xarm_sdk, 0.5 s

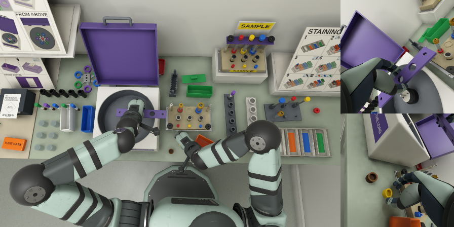R 348 35 36, 4 -4 -100, 80 60 1, 34, tips 12 16 105, 20 63 105, 6 62 105, -8 34 55. L 438 202 203, -1 -1 -100, -100 -2 1, 27, tips 11 -18 105, 19 -58 105, 5 -58 105, -8 -36 46. Base. Camera 228 81 1036, 25 1 -97, 4 -100 0
right.set_servo_cartesian([348.4, 34.6, 35.9, 179.5, 3.2, 127.0])
right.set_gripper_position(358)
right.move_thumb(12.2, 16.2, 104.5)
right.move_index(19.6, 63.1, 105.2)
right.move_middle(5.6, 62.4, 105.3)
right.move_ring(-8.3, 33.6, 55.3)
left.set_servo_cartesian([437.5, 202.2, 202.6, 179.5, -0.4, -88.8])
left.set_gripper_position(284)
left.move_thumb(11.3, -18.3, 104.6)
left.move_index(19.4, -57.7, 105.3)
left.move_middle(5.1, -57.9, 105.2)
left.move_ring(-8.3, -36.2, 46.5)
base.move(0.0, 0.0, 0.0)

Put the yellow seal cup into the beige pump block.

right.set_servo_cartesian([348.6, 35.7, 15.6, 179.4, 3.2, 127.0])
right.set_gripper_position(367)
right.move_thumb(12.3, 15.3, 104.5)
right.move_index(19.5, 63.6, 105.2)
right.move_middle(5.8, 62.9, 105.3)
right.move_ring(-8.3, 33.8, 55.2)
left.set_servo_cartesian([437.5, 202.1, 203.0, 179.5, -0.3, -88.8])
left.set_gripper_position(130)
left.move_thumb(13.0, -35.5, 100.4)
left.move_index(18.7, -49.9, 103.2)
left.move_middle(4.8, -49.0, 101.8)
left.move_ring(-8.3, -36.2, 46.4)
